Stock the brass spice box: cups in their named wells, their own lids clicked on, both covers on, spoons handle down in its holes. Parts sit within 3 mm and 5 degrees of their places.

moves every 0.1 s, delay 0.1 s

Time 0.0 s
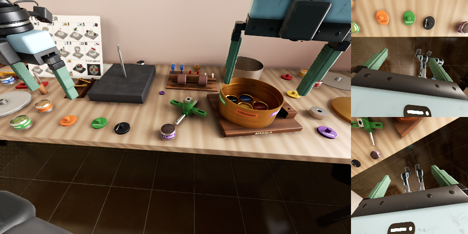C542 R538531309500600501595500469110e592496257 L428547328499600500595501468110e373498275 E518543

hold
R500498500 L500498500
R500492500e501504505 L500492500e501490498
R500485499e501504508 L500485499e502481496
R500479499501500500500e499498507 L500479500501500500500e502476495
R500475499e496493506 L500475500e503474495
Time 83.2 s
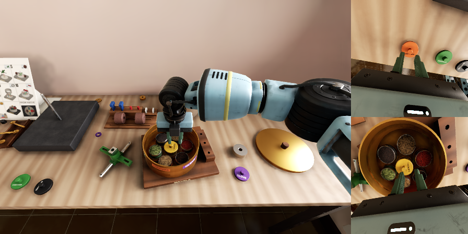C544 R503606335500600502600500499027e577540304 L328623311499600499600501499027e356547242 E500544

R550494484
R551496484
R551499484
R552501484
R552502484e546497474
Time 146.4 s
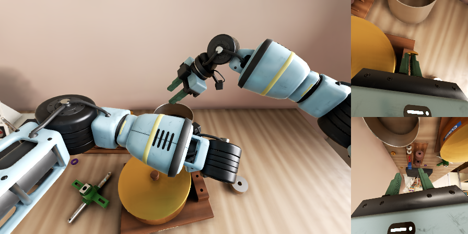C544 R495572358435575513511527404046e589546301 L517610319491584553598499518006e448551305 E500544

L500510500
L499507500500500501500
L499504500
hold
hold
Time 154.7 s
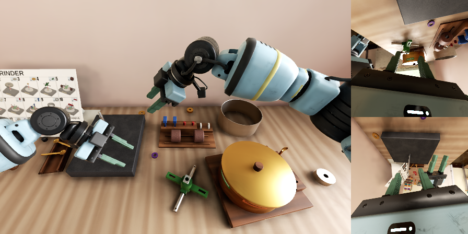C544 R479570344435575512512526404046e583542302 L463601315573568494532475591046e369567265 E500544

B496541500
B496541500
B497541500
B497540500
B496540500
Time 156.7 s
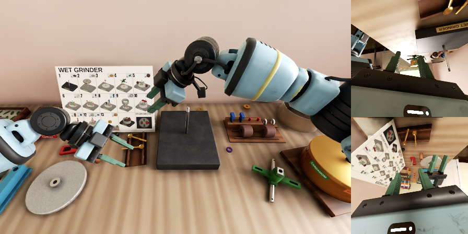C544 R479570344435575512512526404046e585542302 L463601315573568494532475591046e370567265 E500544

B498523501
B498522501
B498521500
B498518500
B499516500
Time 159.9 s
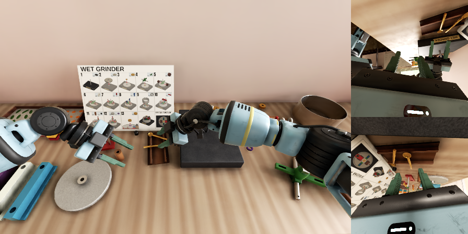C544 R484619345435575513511526404046e585569297 L463601315573568494532475591046e369567265 E500544

R500503500
hold
hold
hold
R496504501500500500471
R491510502
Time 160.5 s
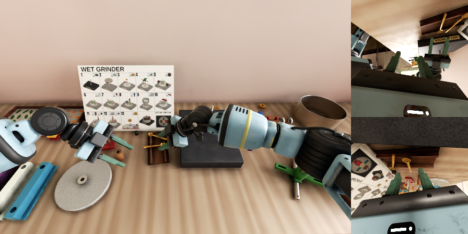C544 R484620345435575513511527404046e585569297 L463601315573568494532475591046e369567265 E500544

R486516502
R484517502
R487514502
R492510501500500500483
R497504501
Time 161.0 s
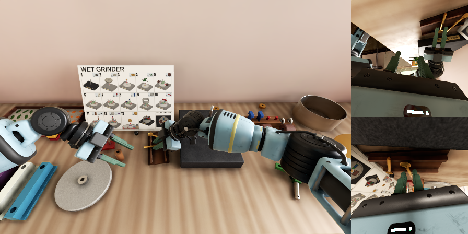C544 R477628346435575513511526404010e577573298 L463601315573568494532475591046e369567265 E500544

R499502500
hold
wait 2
R500501500
R500497500
R500491500500500499500
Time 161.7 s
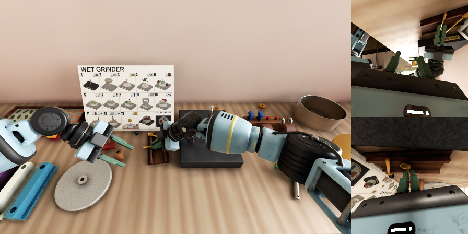C544 R476628346434574513511526404006e576573298 L463601315573568494532475591046e369567265 E500544

R500478500500499499500
R502469499500496497500
R505470498501488490500
R507476496501480483500
R508481496503476479500
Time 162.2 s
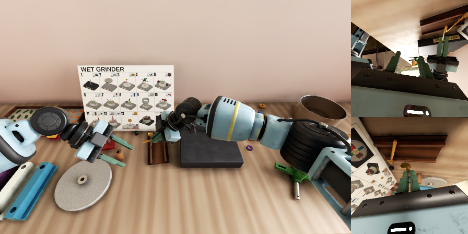C544 R478616346442581506526525407006e576566301 L463601315573568494532475591046e369567265 E500544

R510484497506474478500
R512484497508474478500
R514484497510474478500 L501500501
R514484499513474480500 L502500507
R515485500515475482500 L503500516
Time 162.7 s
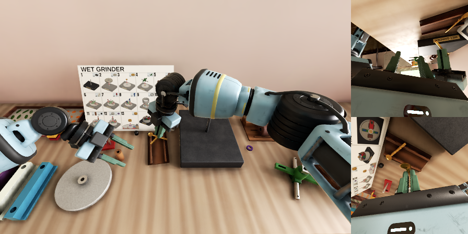C544 R484607344479598500574516435006e563550305 L463601316573568494532475591046e369567265 E500544

R516486500516475484500 L507500528
R517487500518475486500 L510500538
R517487501520476488500 L511501544
R517488501521476491500 L511503546
R516489500521476493500 L511506546
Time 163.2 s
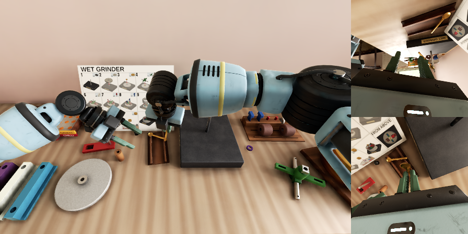C544 R494599344500594533599506485006e568535305 L468602336573568493532475591046e382571279 E500544

R516490500522476496500 L511511544
R515491500523476499500 L510520541
R515492499522477501500 L508528536
R515493498521478504500 L506535526
R514494497519480505500 L504537516e521508508
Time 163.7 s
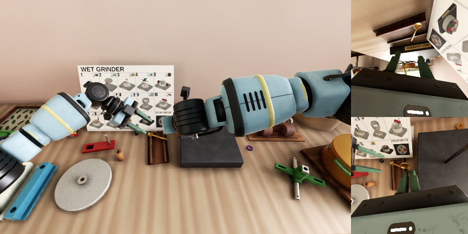C544 R501594343483576563597500526006e582531302 L473612355573568493532475591046e398573290 E500544

R514496495513486504500 L502530508e513507504
R512497495507492503500 L500519503
R507499498 L499510501500500500500
hold
R500500501500500500500 L500500500
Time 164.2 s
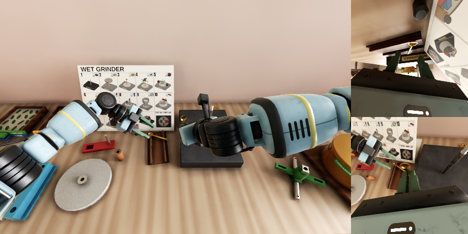C544 R507593341466563570590500543006e599534297 L474623359573568493532475591046e405577292 E500544

hold
hold
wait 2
L504504500500500500471
L509509500500501500500
L515514499
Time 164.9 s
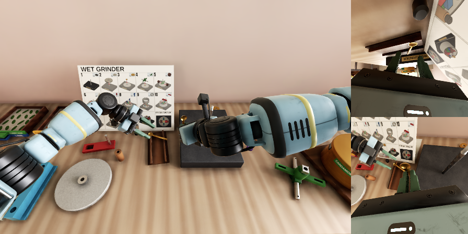C544 R507593342466563570590500543006e599534296 L476625358573568493533475591029e407577292 E500544

L516516499500501500500
L514514498
L508509499501501500483
L504504500501500500500
hold
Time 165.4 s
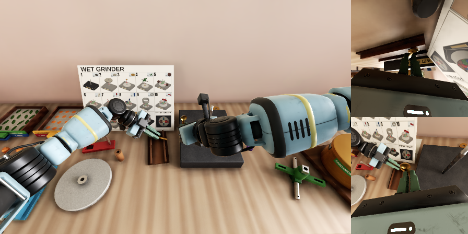C544 R507593342466563570590500543006e599534296 L481630358573568492534474590007e412580293 E500544

hold
L499501500499500501500
hold
hold
L500497500
L500492500
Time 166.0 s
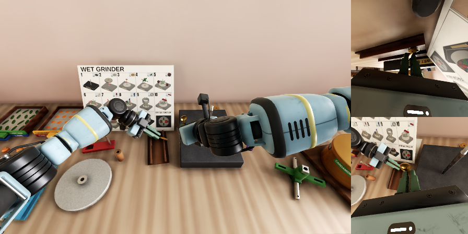C544 R507593342466563570590500543006e599534296 L481630358572569492534475591006e412580293 E500544

L500480500
L499472499501502502500
L497474498503508509500
L496481497504514516500
L495484498507517521500
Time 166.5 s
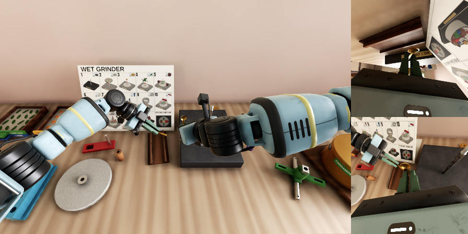C544 R507593342466563570590500543006e599534296 L481620357565575489543476587006e411572297 E500544

L494486498510519524500e513468516
L493486499512520524500e510469513
Re500497500 L493486499514520523500
L492486500516519521500
R500499500 L492483501518519520500
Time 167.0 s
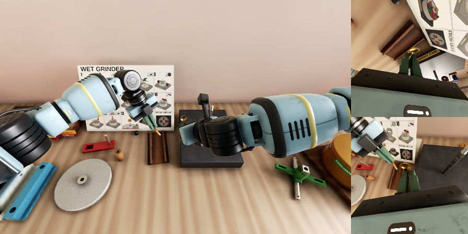C544 R507593341466563570590500543006e599533296 L478613356527596490576485563006e415559302 E500544

L492485500519518518500
L494484500520518516500
L494484500522517513500
L494484500523517511500
L494484499524517509500
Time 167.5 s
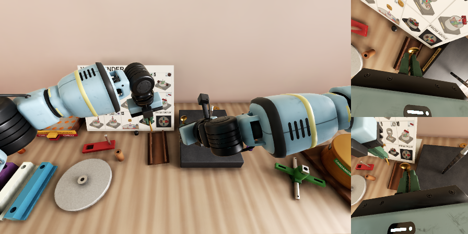C544 R507593342466563570590500543006e599533296 L474604357498597524596495529006e411550302 E500544

L494484497525517507500
L494487495524516505500e472495488
L494489493522514502500
L494492491515510500500
L494495491509506500500
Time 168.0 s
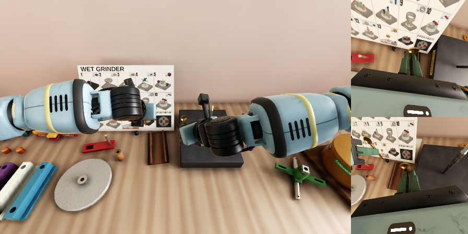C544 R507593341466563570590500543006e599533296 L470596354503575566600499496006e394547295 E500544

L497498495
L499500498501501500500
hold
hold
hold
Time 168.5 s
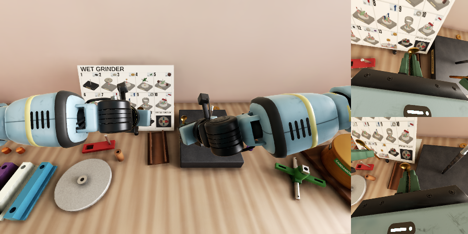C544 R507593341466563570590500543006e599533296 L469595352506571570600500492006e392547293 E500544

B500499500
B499497500
B499495500
B499493500
B498491500
B497490500
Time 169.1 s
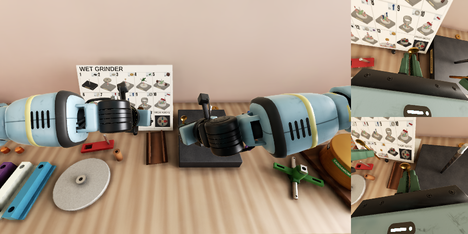C544 R507593341466563570590500543006e599533296 L469595352506571570600500492006e393547293 E500544

B497488500
B497486500
B497484500
B496482500
B496480499
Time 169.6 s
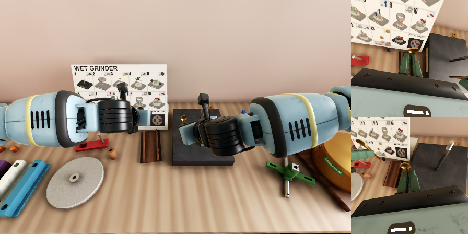C544 R507593341466563570590500543006e600533296 L469595352506571570600500492006e393547293 E500544

B495478499
B495477500
B495475500
B494474500
B494472500
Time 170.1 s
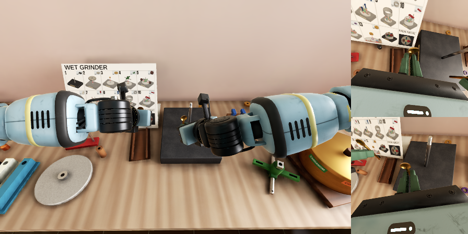C544 R507593341466563570590500543006e600533296 L469595352506571570600500492006e394547293 E500544

B494471500
B493469499
B493468499
B493467500
B493466500
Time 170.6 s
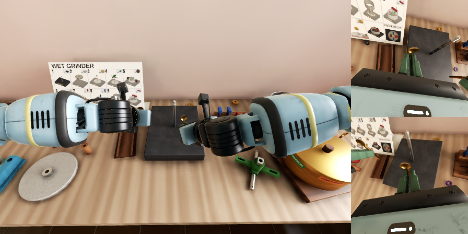C544 R507593341466563570590500543006e599533296 L469595352506571570600500492006e392547294 E500544

B492465500
B492464500
B492463500
B492462499
B492462499
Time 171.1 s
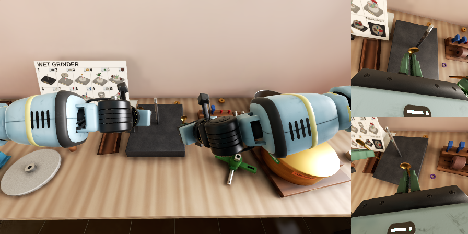C544 R507593341466563570590500543006e599533296 L469595352506571570600500492006e392547294 E500544

B492461500
B491460500
B491460499
B491460499
B491460500
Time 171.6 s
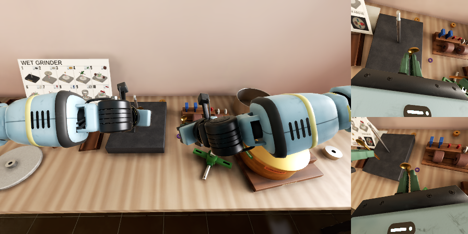C544 R507593341466563570590500543006e599533296 L469595352506571570600500492006e392547294 E500544

B491459500
B491459500
B491459499
B492460499
B492460500
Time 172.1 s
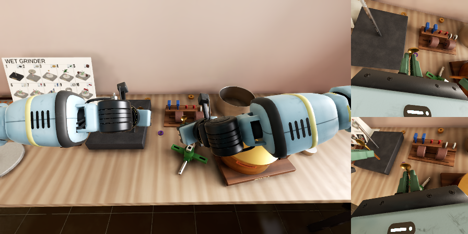C544 R507593341466563570590500543006e601533296 L469595352506571570600500492006e394547293 E500544

B491460500
B491460500
B492461499
B492462499
B492463500
